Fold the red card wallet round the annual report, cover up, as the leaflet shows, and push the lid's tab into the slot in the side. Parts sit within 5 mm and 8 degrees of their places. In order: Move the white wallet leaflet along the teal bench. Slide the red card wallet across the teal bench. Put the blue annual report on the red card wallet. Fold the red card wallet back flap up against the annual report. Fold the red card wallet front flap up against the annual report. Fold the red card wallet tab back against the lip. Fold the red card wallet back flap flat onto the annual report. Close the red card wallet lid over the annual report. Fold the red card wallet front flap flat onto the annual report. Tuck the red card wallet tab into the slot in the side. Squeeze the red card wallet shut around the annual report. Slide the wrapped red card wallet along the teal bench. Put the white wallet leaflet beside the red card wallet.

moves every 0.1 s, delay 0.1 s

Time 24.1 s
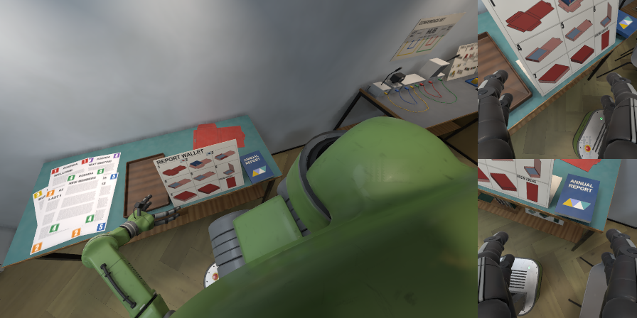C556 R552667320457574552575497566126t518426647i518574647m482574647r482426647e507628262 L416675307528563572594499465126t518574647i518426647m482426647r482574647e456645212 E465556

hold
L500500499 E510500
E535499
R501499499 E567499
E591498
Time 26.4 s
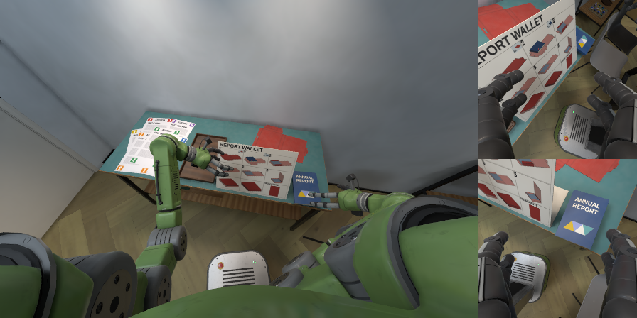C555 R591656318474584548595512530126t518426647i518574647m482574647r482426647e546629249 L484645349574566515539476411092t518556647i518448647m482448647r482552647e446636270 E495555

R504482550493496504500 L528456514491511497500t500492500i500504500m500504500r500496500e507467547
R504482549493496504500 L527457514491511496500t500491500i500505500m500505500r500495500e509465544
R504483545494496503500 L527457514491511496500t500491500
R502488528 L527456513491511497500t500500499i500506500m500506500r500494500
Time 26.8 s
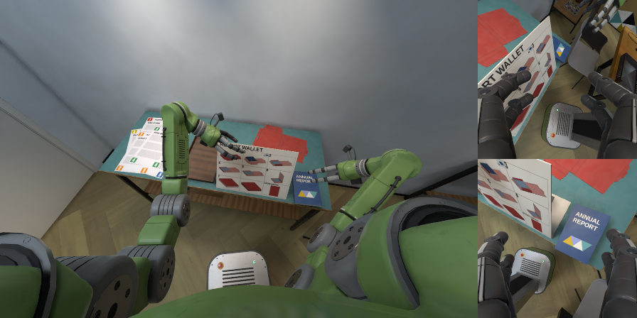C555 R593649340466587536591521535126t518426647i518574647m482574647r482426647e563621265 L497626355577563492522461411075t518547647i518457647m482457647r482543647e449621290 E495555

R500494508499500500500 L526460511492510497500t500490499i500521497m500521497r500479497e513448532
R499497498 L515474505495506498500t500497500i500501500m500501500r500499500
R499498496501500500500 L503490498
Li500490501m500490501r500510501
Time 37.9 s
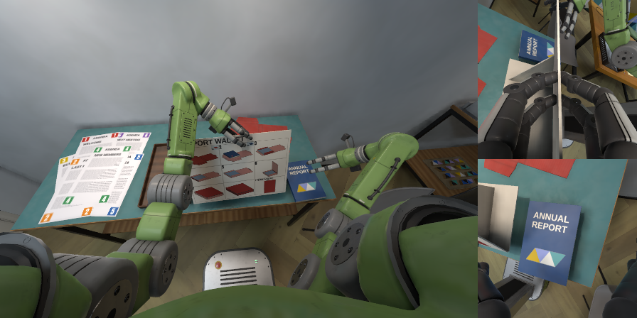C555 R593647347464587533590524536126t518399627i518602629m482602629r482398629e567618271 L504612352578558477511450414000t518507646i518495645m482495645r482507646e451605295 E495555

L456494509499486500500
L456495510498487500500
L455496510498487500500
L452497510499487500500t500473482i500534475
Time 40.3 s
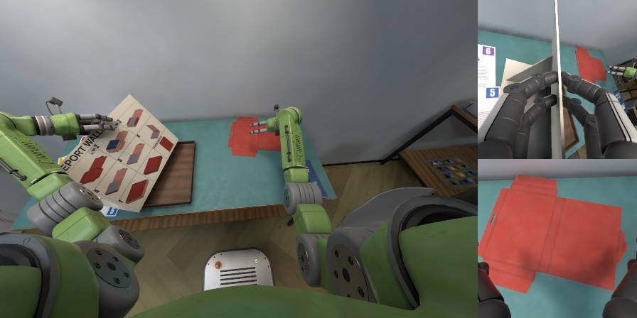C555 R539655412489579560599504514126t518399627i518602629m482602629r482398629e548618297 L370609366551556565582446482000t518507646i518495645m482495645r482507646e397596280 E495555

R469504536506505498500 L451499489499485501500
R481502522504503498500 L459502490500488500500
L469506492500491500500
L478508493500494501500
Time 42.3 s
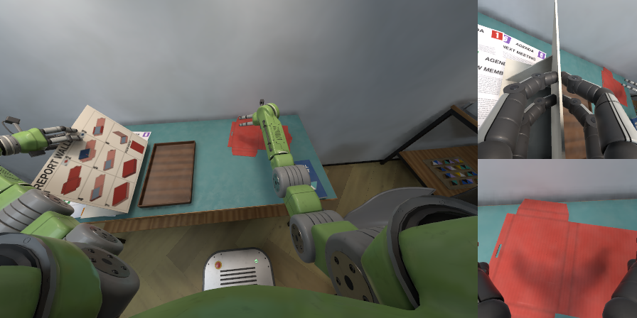C555 R527657426495574567600500507126t518399627i518602629m482602629r482398629e541613308 L338616359532556576584446505000t518507646i518495645m482495645r482507646e386592274 E495555

L501505499
L502510499
L502510498
L502508498
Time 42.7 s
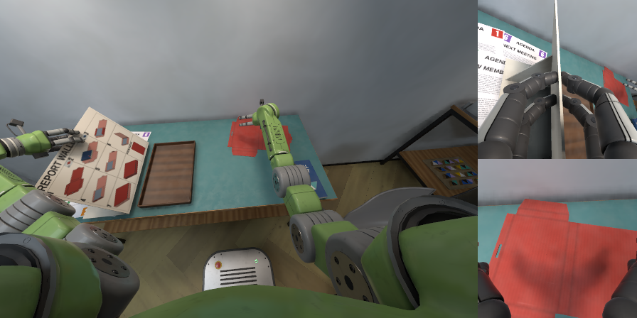C555 R527657426495574567600499507126t518399627i518602629m482602629r482398629e541613308 L338620359532556576584446505000t518507646i518495645m482494645r482507646e386593274 E495555

L502505498
L502504498
hold
L501499499500500500500t500481490i500523487m500524486r500475485
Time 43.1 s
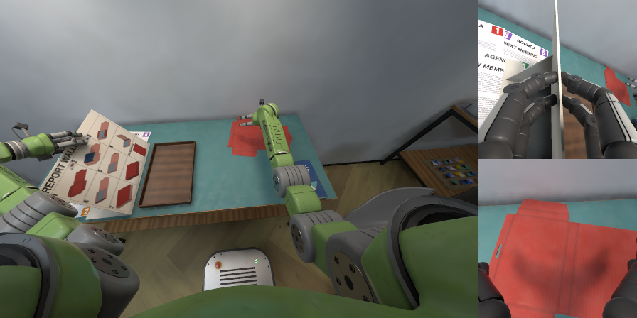C555 R527657426495574567600500507126t518399627i518602629m482602629r482398629e541613308 L338623359532556576584446505000t518507646i518495645m482494645r482507646e386595274 E495555

Lt500495498i500506497m500506497r500493497
Lt500501500i500499500m500499500r500501500
Lt500501500i500499500
Lt500502500i500499500m500499500r500502500
Lt500502499i500499499m500499499r500502499
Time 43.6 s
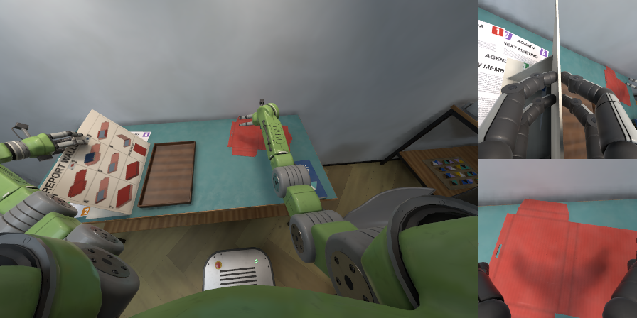C555 R527657426495574567600500507126t518399627i518602629m482602629r482398629e541613308 L338623359532556576584446505001t518510647i518492646m482492646r482509646e386595274 E495555

Lt500507500i500492500m500493500r500507500
Lt500512500i500484500m500485500r500513500
Lt500516501i500476501m500477500r500517501
Lt500513500i500477499m500478499r500515500
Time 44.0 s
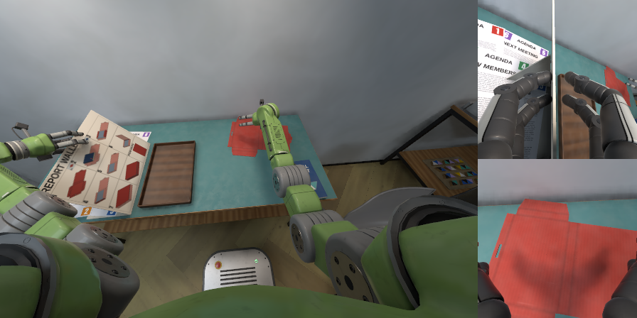C555 R527657426495574567600500507126t518399627i518602629m482602629r482398629e541613308 L338623359532556576584446505021t518519646i518482646m482482646r482517646e386595274 E495555

Lt500508500i500490500m500490500r500510500
Li500499500m500499500
Lm500503501
Li500503501
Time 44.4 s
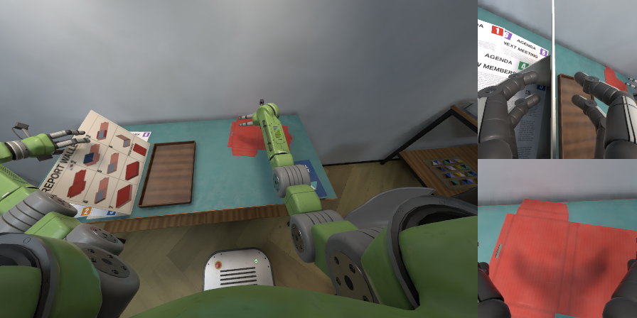C555 R527657426495574567600500507126t518399627i518602629m482602629r482398629e541613308 L338623359532556576584446505046t518530647i518468646m482468646r482530646e386595274 E495555

hold
hold
R500517502 L496488498
R499536505 L490478497
R499544505 L488474497
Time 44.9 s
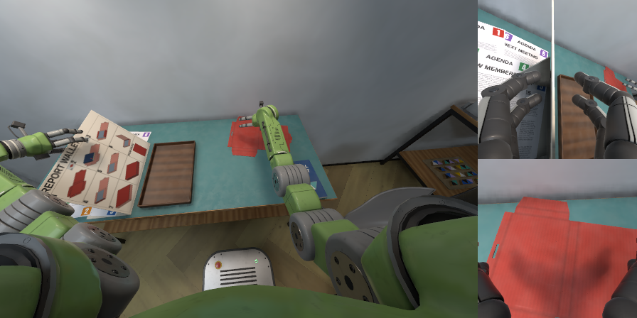C555 R527662428495575566600500507126t518399627i518602629m482602629r482398629e540613309 L336620359532556576584446505044t518530647i518470647m482470647r482530646e385593275 E495555

R499542505 L489474498
R499534503 L499474498500503502500
R500524501 L511474499500507504500
R501517499 L525475501499511506500
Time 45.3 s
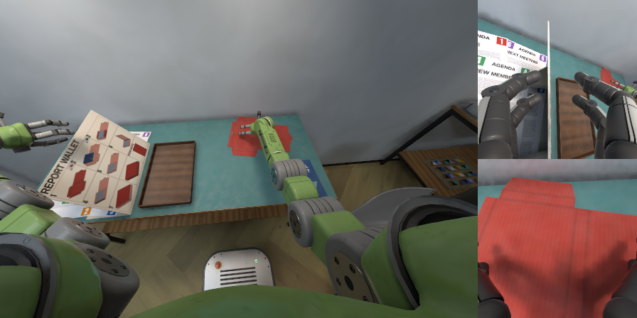C555 R526679430496575566600500507126t518399627i518602629m482602629r482398629e540613313 L334609358533557575585447503044t518530647i518470647m482470647r482530646e381583275 E495555

R502512498 L536475502499515507500t500503500i500497500m500498500r500503500
R501507498 L540482503499517508500t500509500i500492500m500492500r500508500
R500504496 L539490502498517508500t500511500i500489500m500490500r500510500
R493504488499499500500 L538500502498517507500r500508500
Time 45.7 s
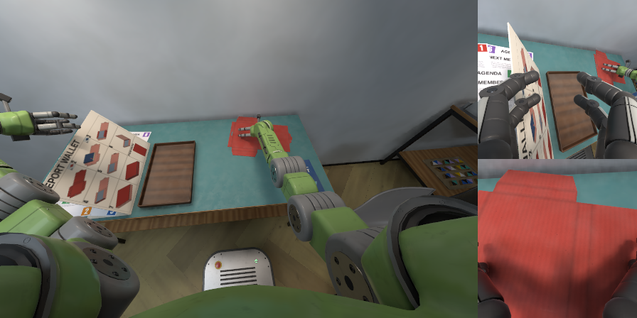C555 R526682431495574567600500507126t518399627i518602629m482602629r482398628e539612316 L348601360541562566589457485054t518535647i518466647m482466647r482534646e385580279 E495555

R485504478499497500500 L537507501499517507500m500495500
R481504473499497500500 L536510500499517507500
R481504472498497499500 L536509499498517508500e513509510
R481504473498497499500 L537510499498517508500
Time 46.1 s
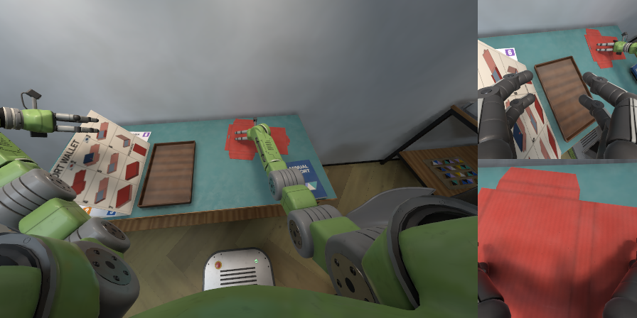C555 R519682422493575566599500511126t518399627i518602629m482603628r482398629e538618308 L363604360549569554587467464066t518541647i518459647m482459647r482540646e392582281 E495555

R480504474498497500500 L537511501498517508500
R481504474498496500500 L537511501498517507500
R481504473498496499500r500499500 L537510500499517507500
R481504473498497499500 L537513499499517508500
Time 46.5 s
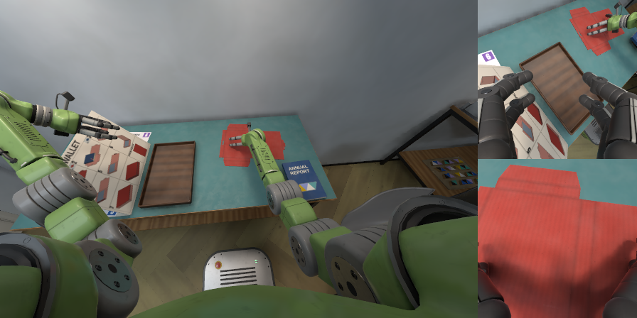C555 R511683412490576564599500516126t518399627i518602629m482603628r482398629e536623299 L379610360551576540579476444066t518541647i518459647m482459647r482540646e400585285 E495555

R480504473498497500500e496513482 L538516498498517508500e523500504
R481504473499496500500r500501500e497513482 L538522496498517507500e525503502
R483504473499497500500 L539528494498517507500
R486504472498497500500r500501500 L539531493498516508500
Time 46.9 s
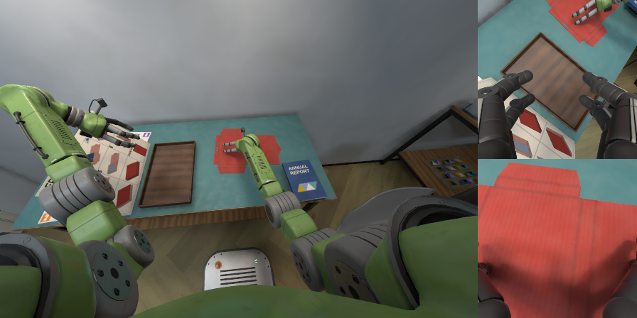C555 R502683401487577562598500520126t518399627i518602629m482603628r482397628e535628290 L395618359550583526565484426066t518541647i518459647m482459647r482540646e410587286 E495555

R489504471498497499500 L540533492498516508500
R492504470498498499500r500501500 L540533492499516507500
R494504469497499499500 L539533492499516507500
R497504468497499499500 L539533492498516508500
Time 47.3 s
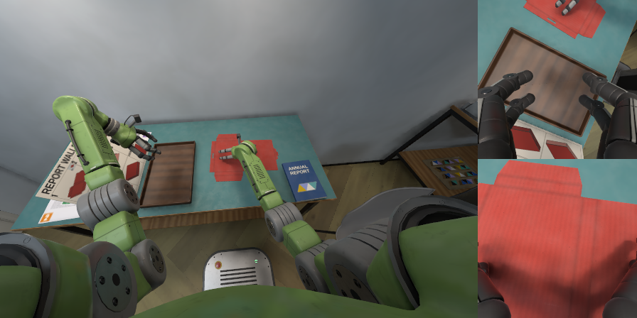C555 R498683391486579560597500523126t518399627i518602629m482603628r482398629e535631282 L409632356545588514549488414066t518541647i518459647m482459647r482540646e421597284 E495555

R500504468498499499500m500499501 L540533492498516508500
R502505467498499499500r500498498 L540534492498516507500
R503505467497499499500m500498501r500497497 L540534492499516507500
R503504466497499498500r500496497 L540534492499516508500
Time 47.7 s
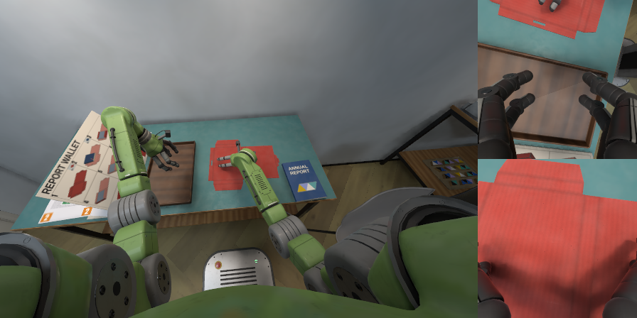C555 R497684377485581557597501524126t518399627i518602629m482603628r482400630e538633272 L428649352535594500526491404066t518541647i518459647m482459647r482540646e432607282 E495555

R503504466498499498500m500498502 L537531492499515507500
R503505467498499499500r500496497 L523519495499509504500
R502504467497499499500
R502504467m500499501
